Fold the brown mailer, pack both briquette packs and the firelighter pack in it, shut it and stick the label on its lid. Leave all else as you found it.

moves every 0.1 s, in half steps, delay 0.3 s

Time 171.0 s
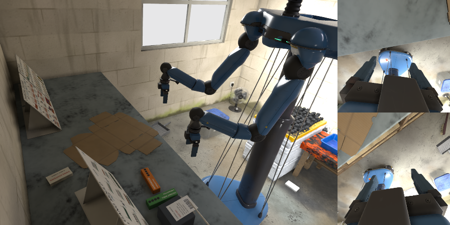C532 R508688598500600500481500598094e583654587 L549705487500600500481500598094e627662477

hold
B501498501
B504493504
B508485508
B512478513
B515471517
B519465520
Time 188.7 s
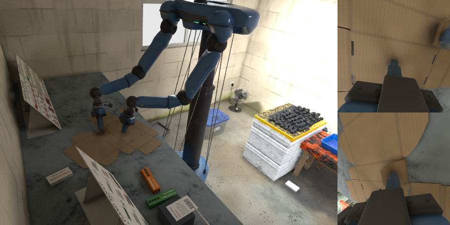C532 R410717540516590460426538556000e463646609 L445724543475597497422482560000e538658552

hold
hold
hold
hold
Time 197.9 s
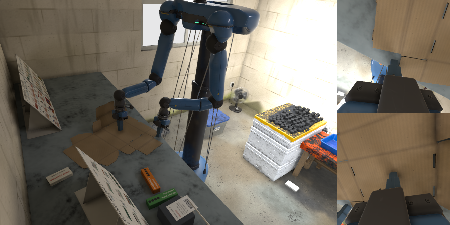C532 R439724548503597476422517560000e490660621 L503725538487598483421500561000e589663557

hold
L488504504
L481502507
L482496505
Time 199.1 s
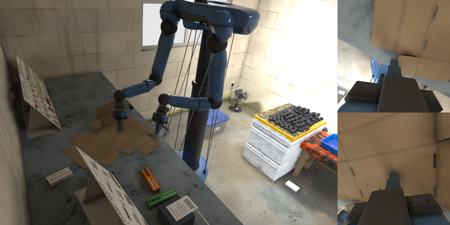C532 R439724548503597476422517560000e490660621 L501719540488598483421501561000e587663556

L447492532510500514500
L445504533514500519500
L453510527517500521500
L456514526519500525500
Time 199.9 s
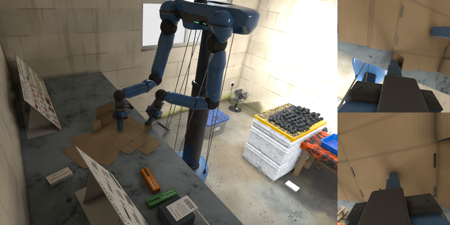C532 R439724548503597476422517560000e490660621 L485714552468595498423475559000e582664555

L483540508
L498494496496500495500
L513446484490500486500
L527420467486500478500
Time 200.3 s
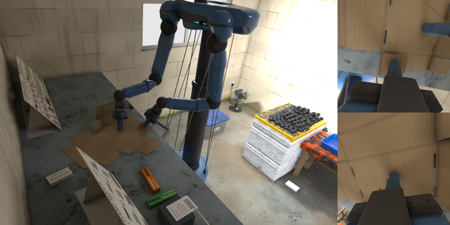C532 R439724548503597476422517560000e490660621 L478722557453588509428456554000e584664555

L535416447482500473500
L515446412482500473500
L488484381484500477500
L473510367486500481500
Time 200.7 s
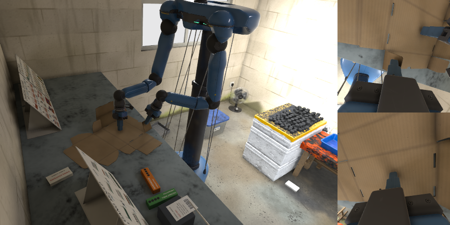C532 R439724548503597476422517560000e490660621 L483709553463593502424469558000e583664555

L471524363488500482500
L471536366488500485500
L468546371490500486500
L466558381491500489500
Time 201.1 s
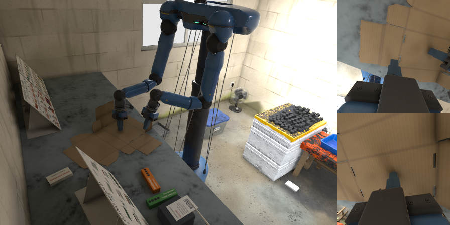C532 R439724548503597476422517560000e490660621 L481706528477597491421487560000e571664554

L465564397493500493500
L472556431496500495500
L479542462
L486526486
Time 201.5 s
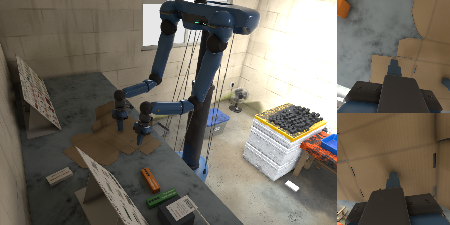C532 R439724548503597476422517560000e490660621 L474717502486598485421498561000e555662546

L487514501
L484506506
L483502508
L485498504
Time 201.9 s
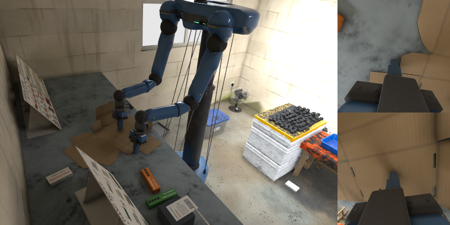C532 R439724548503597476422517560000e490660621 L470725495487598484421499561000e548660541

L492492502
L492484502
L489478502
L487472506
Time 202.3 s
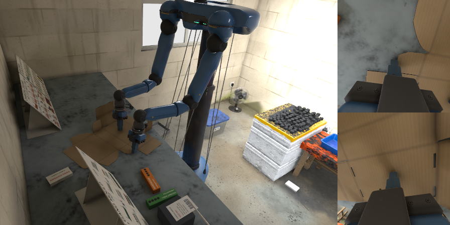C532 R439724548503597476422517560000e490660621 L469724496487598483421500561000e547660541

L483466508
L475464512
L468468519
L458478527506500506500
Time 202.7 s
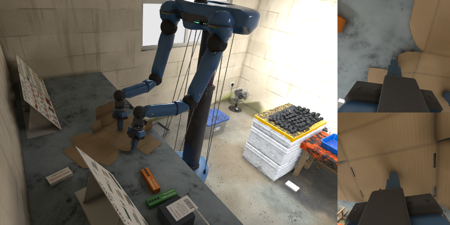C532 R439724548503597476422517560000e490660621 L468718497487598483421500561000e546660542

L449494533510500514500
L448510535516500520500
L453512527517500521500
L456516526519500525500
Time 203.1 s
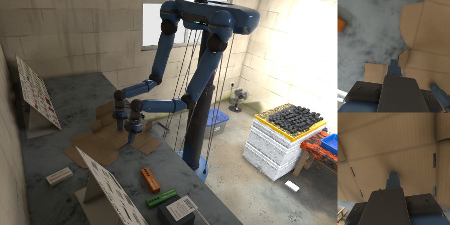C532 R439724548502597476422517560000e490660621 L462711502484598485421496561000e543658542

L454520530522500529500
L455530528522500529500
L460540524521500526500
L472548517513500516500
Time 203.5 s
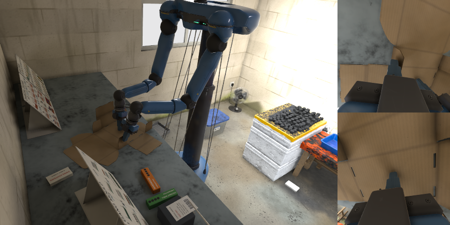C532 R439724548503597476422517560000e490660621 L452713509467595498423475559000e543659542

L483540508
L498496496496502495500
L514448486490500486500
L534420474486500478500
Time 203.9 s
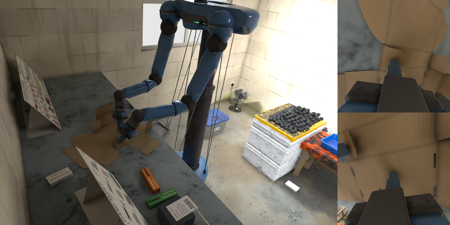C532 R439724548503597476422517560000e490660621 L445721514453588509428456554000e544659542

L547416469483500475500
L533448476488500482500
hold
hold
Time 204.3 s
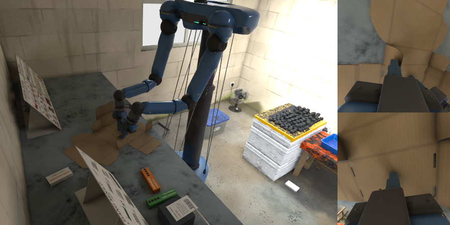C532 R439724548503597476422517560000e490660621 L451709511463593502425469558000e545659542

hold
hold
hold
hold
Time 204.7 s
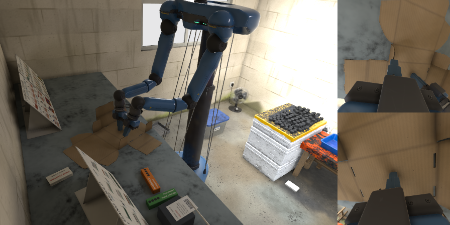C532 R439724548503597476422517560000e490660621 L454705509468595498423475559000e545659542

L492504494
L490506493
hold
hold
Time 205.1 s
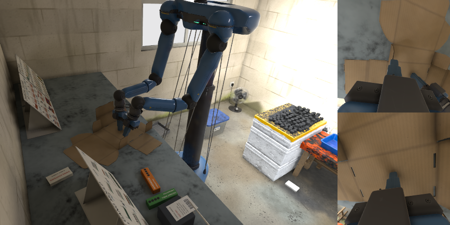C532 R439724548503597476422517560000e490660621 L454705509468595498423475559000e545659542

L497502498
L499502497499500497500
L542502494494500491500
L596502489489500483500
L627512486492500476500
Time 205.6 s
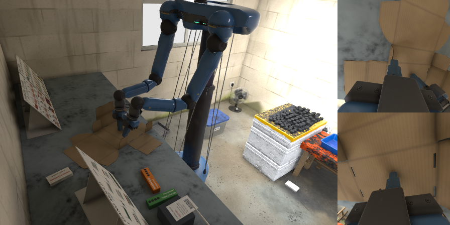C532 R439724548503597476422517560000e490660621 L453705509468595498423475559000e544659542

L634526486498500470500
L630546485505502470500
L621564484508502474500
L595570486509500479500
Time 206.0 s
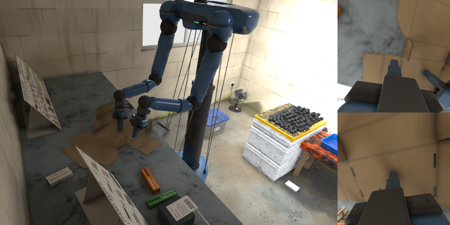C532 R439724548503597476422517560000e490660621 L472705507479597493421487560000e554662546

L565570493509500487500
L534556496507500493500
L508538498
L496522499
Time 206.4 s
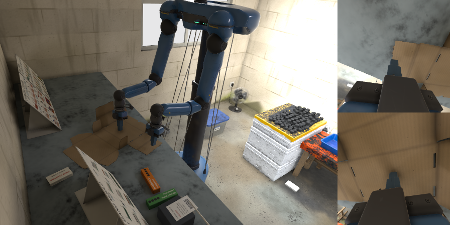C532 R439724548503597476422517560000e490660621 L498717504496600497420499560000e566664550

L490512501
L485506504
L482506509
L484502506
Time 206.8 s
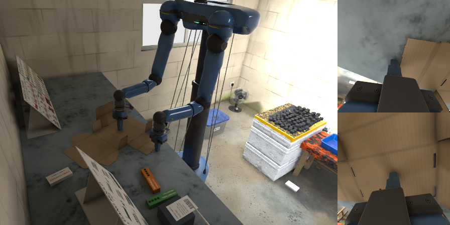C532 R439724548503597476422517560000e490660621 L503726504499600500420499560000e567664550

L489496502
L491488499
L491482499500500500500
L489478502
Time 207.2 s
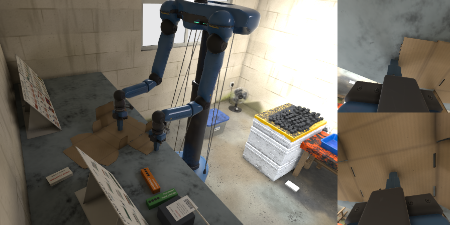C532 R439724548503597476422517560000e490660621 L501726506500600500420500561000e566664550

L486474503
L483470508
L479468510
L470468516504500505500
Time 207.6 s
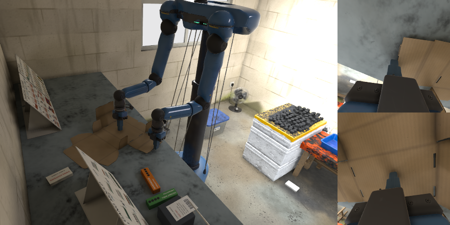C532 R439724548503597476422517560000e490660621 L501722506500600500420500560000e566664550

L461468522508500510500
L451476530513500516500
L442490536516500520500
L451522530512500515500
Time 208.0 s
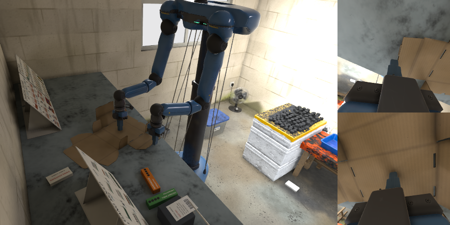C532 R439724548503597476422517560000e490660621 L498714508499600500420499560000e565664550

L467554517
L485566504498500496500
L498566496490500486500
L497554493488500485500
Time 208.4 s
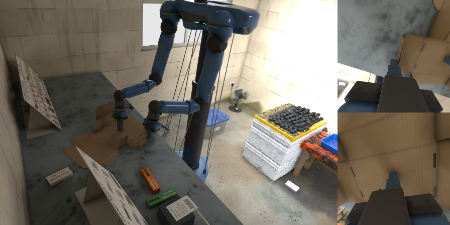C532 R439724548503597476422517560000e490660621 L489712515488599509421485560000e564664549

L495528497491500489500
L492514502496500492500
L488506504
L487502506502500501500
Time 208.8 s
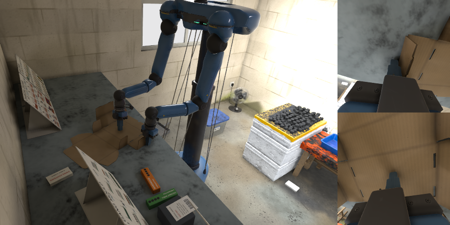C532 R439724548503597476422517560000e490661621 L488725516495600504420494560000e561664549

L488496504506500506500
L491486503510500514500
L491476503514500519500
L487470506517500521500
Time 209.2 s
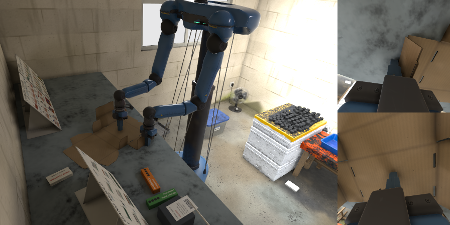C532 R439724548503597476422517560000e490660621 L487726516498600501420498560000e560663549

L482464509517500521500
L474462514514500519500
L468462519510500514500
L458466527508500510500
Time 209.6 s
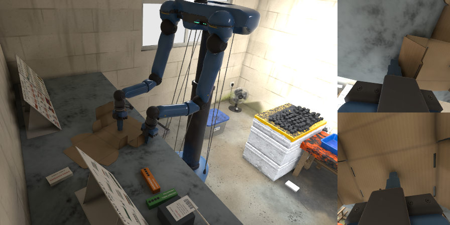C532 R439724548503597476422517560000e490660621 L486721517486598511421482559000e563664549

L450474532506500506500
L447482532
L446488534
L449500533
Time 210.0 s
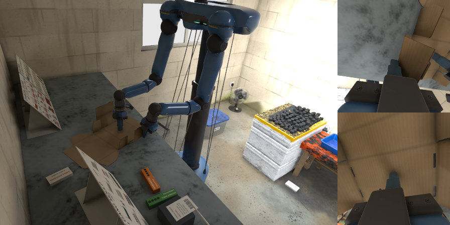C532 R439724548502597476422517560000e490660621 L481712521475595518424469557000e564664549

L454508530
L491504503499500497500
L533496469498500496500
L555504453496500492500
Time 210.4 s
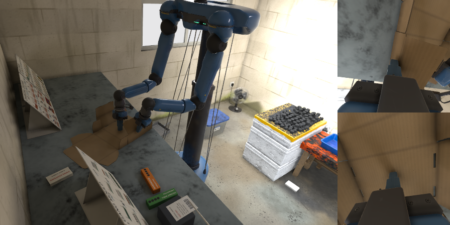C532 R439724548503597476422517560000e490660621 L470709529474595519424468557000e558663548

L555516453493500488500
L556512451492500487500
L558498449490500486500
L546462459483500489500
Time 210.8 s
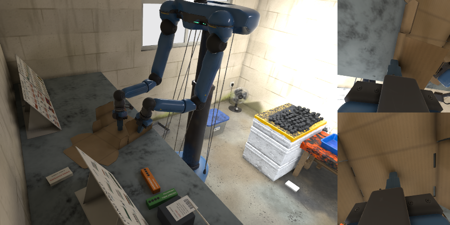C532 R439724548503597476422517560000e490660621 L475710525477596517423472558000e560663549

L532424471478498493500
L515436484484498494500
L503476492
hold
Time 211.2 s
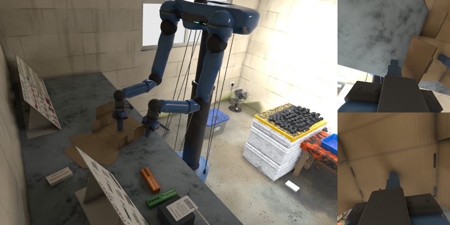C532 R439724548503597476422517560000e490660621 L488707516485599508422483560000e564664550

hold
L529494546491500499500
L560484595481498499500
L549492614478498500500
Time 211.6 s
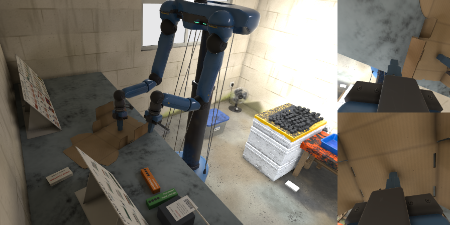C532 R439724548503597476422517560000e490660621 L490698514487599501421489560000e564664550

L520506619481500499500
L498518611486500500500
L480530595493500500500
L470538585497500501500
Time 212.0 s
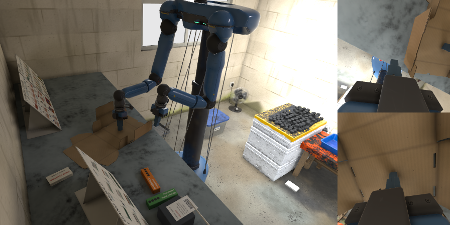C532 R439724548503597476422517560000e490660621 L499696531487599489420496560000e579664556

L465540582498500503500
L472546568504500501500
L490560541516500491500
L497560515518500488500
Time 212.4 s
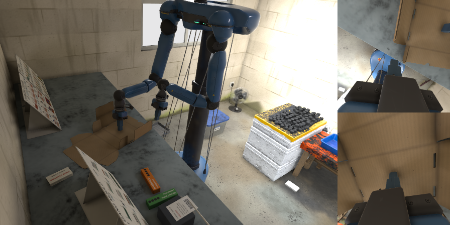C532 R439724548503597476422517560000e490660621 L497702553487597481420501560000e581664553

L495546497
L489524488
L485502483
L480486480
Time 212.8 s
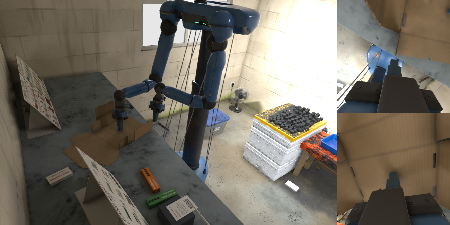C532 R439724548503597476422517560000e490660621 L495713563491599487420500560000e577664554

L478476476
L473472468
L468474462500500500500
L463480458
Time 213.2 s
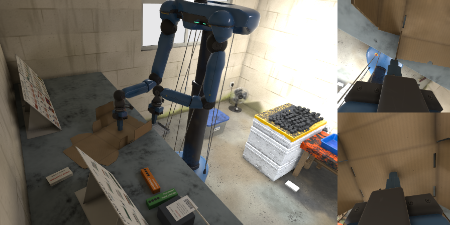C532 R439724548503597476422517560000e490660621 L493715560492599489420500560000e576664554

R496504495500500500510 L500506500500500500500
R497504498500500500505
hold
hold
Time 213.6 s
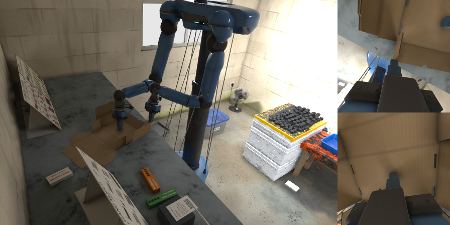C532 R439724548502597475422517560000e490660621 L488709554492599490420500560000e570664555

hold
hold
hold
hold
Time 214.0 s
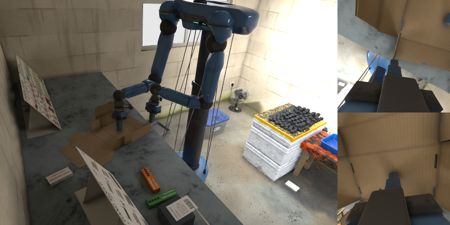C532 R438724547502597475422517560000e490661621 L490710556492599489420500560000e573665555

hold
R502510501 L507504507500508500500
R502516501 L517508511498514499500
R502522501 L517522507
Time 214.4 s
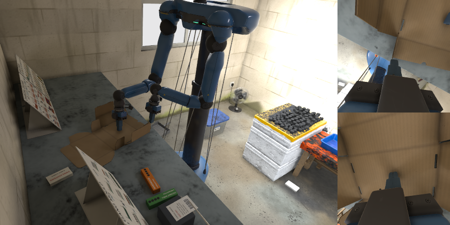C532 R438724547502597475422517560000e490660621 L490710556492599489420500560000e573664555

R502526501 L510536499500502500500
R502528501 L500526493
L491508489
L487500487
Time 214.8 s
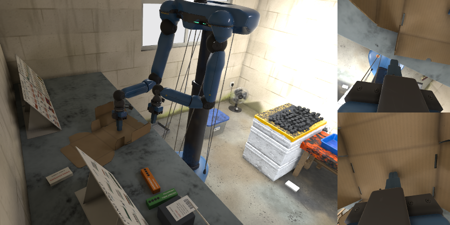C532 R438724547502597475422517560000e490660621 L493714558491599489424501565000e576664554

L489498488
L488494489
L486488488
L482480483
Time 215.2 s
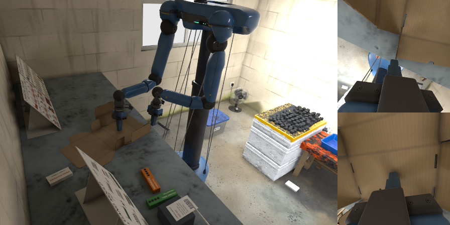C532 R438724547502597475422517560000e490660620 L492716556491599489424500565000e576664554

L479476477
L472476470
L465478462
L461486457
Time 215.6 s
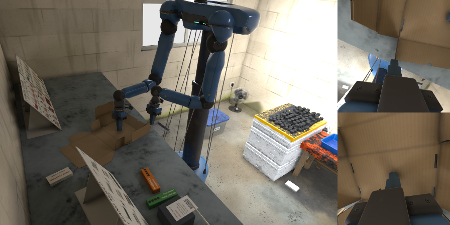C532 R438724547502597475422517560000e490660620 L490712554491599490424500565000e574664555

L458494455
L458504455
L461514457
L464522460
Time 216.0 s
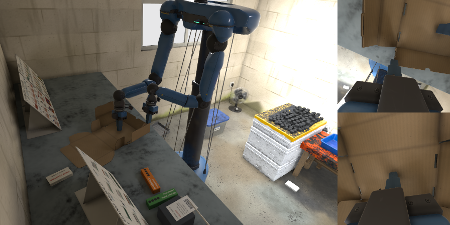C532 R438724547502597475422517560000e490660620 L484707547491599490424500565000e568664555

L472520467
L492486490492500504500
L504452505484500513500
L483452482487500513500
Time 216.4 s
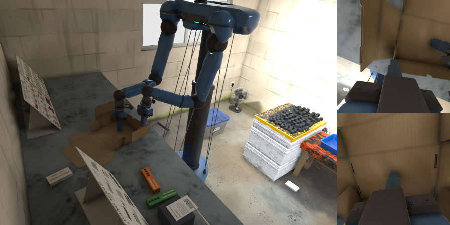C532 R438724547502597475422517560000e490660620 L476707539491599489424500565000e560663553

L453476447494500506500
L435490431496500502500
L435494428496500502500
L438500430
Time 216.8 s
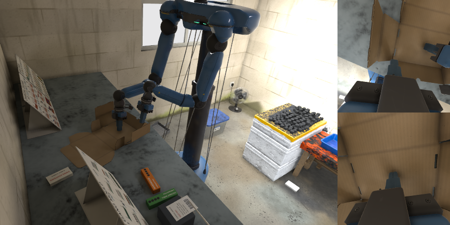C532 R438724547502597475422517560000e489660620 L474699536483597481424500565000e561664554

L443506431497500501500
L443508431
L441510430498500503500
L441510430
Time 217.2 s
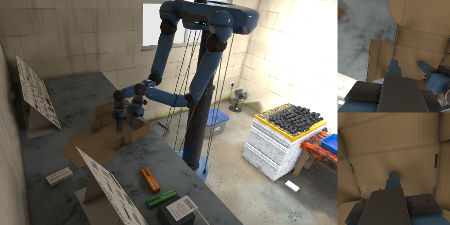C532 R438724547502597475422517560000e490660620 L461698521482596479424500565000e548661550

L441512430499500502500
L436526426497500501500
L436538426
L459528453499500502500
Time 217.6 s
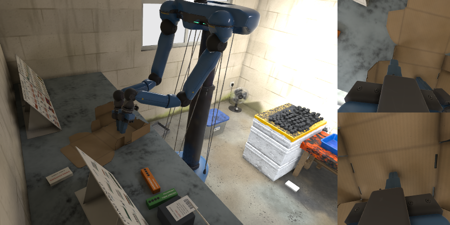C532 R438724547502597475422517560000e490660620 L449700506481596478424500565000e536656544

L484512485
hold
hold
hold
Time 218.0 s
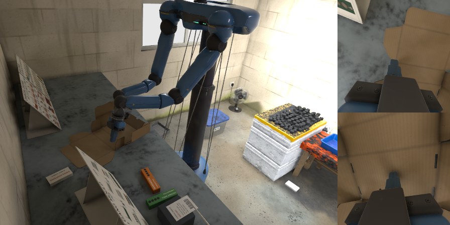C532 R438724547502597475422517560000e490660620 L439705494481595477424501565000e525648536

hold
hold
L496506499
hold
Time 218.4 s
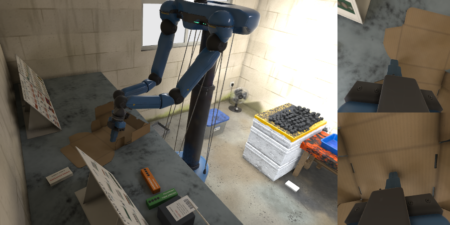C532 R438724547502597475422517560000e490660620 L439705495480595476424500565000e525649536

hold
hold
L500542500
L506574506
L508550513
